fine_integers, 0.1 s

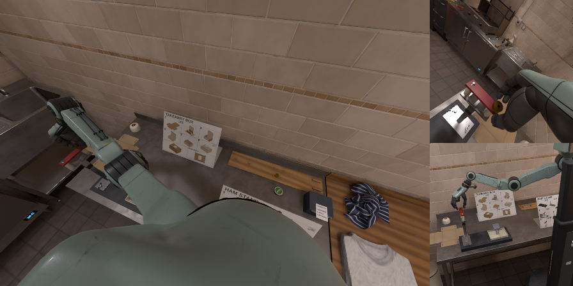R 204 811 352, 0 3 -100, -26 96 3, 39, tips 19 27 149, 31 85 150, 9 85 149, -13 48 80. Base. Head 24 53. Camera 96 32 913, 55 24 -80, 41 -91 0
20363,81097,35161,-4155,31054,493,3906,1949,2660,14881,3062,8462,14985,851,8490,14946,-1330,4847,7963,0,0,0,4183,9251

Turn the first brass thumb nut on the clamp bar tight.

17459,78896,35119,-4129,31033,556,3950,1955,2612,14900,3045,8544,15008,864,8514,14938,-1328,4846,7971,-20,0,6,4175,9251
